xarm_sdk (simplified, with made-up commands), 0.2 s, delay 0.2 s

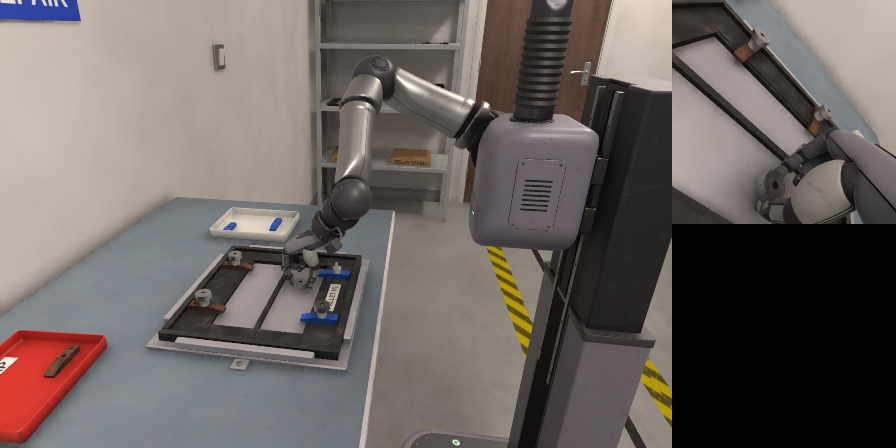R 436 63 14, 0 0 -100, 98 -20 0, 12, tips 13 22 105, 13 56 105, 5 37 63, -8 34 55. Base. Camera 249 796 458, 15 -91 -40, -99 -16 0
arm.set_servo_cartesian([436.2, 62.7, 13.8, -179.9, 0.1, 78.7])
arm.set_gripper_position(125)
arm.move_thumb(12.5, 22.1, 104.5)
arm.move_index(12.6, 56.3, 105.5)
arm.move_middle(5.4, 36.8, 62.6)
arm.move_ring(-8.4, 33.9, 55.0)
base.move(0.0, 0.0, 0.0)

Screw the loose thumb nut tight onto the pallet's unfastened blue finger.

arm.set_servo_cartesian([436.0, 62.9, 15.1, -179.9, 0.1, 78.7])
arm.set_gripper_position(0)
arm.move_thumb(14.2, 38.5, 99.5)
arm.move_index(15.7, 39.3, 99.5)
arm.move_middle(5.4, 36.8, 59.6)
arm.move_ring(-8.4, 33.9, 53.1)
